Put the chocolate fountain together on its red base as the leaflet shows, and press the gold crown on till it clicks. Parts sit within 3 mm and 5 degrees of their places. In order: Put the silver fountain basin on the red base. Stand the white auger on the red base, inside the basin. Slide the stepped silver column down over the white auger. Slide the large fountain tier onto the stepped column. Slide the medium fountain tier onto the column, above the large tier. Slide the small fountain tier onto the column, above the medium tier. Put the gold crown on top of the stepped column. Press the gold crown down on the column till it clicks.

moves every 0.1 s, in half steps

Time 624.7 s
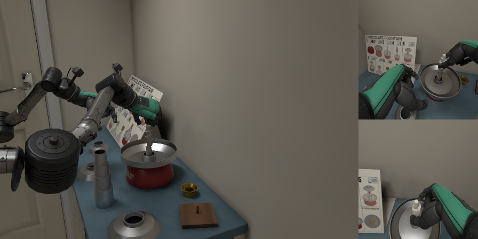C519 R474586491492584554599499516028t515518624i515576626m506544572r490540563l479539558e442565377 L438589493545586477453500412041t515492625i515415626m506456574r490460566l478461559e337597503

R504468461t500486500i500514500r500500502 L500498490500502500500
R504468451t500485500i500515500r500500502 L502494471500506500500
R504484438502498501500r500500502 L504488448500512500500
R500508423506496502500 L508484426500520500500
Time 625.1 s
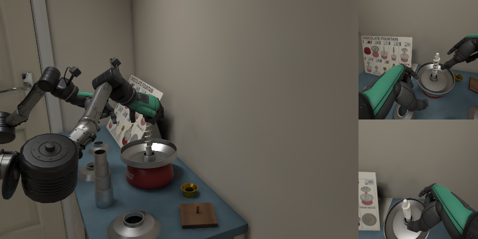C519 R475581480492583555599499517053t515501624i515593626m506544574r490540566l479539559e445564369 L438587486544586474448500414041t515492625i515415626m506456574r490460566l478461559e339597502

R497534408508496503500 L508480409500526500500e536498489
R493550402508494503500 L510478400500530500500e540496487
R493554402508494503500 L509480402500532500500e542496484
R494558405508492503500 L509484404500530500500e540500480
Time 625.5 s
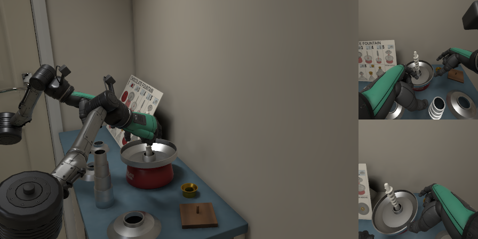C519 R474590461489580559598499520054t515500624i515594626m506544574r490540566l479539559e445570347 L440584466537586466432500427041t515492625i515415626m506456574r490460566l478461559e347596499

R494562405509492504500 L506494415498526499500
R494564405509494504500 L504506431498520499500
R492564407510494503500 L505516454498514499500
R493566410510494503500 L502522477
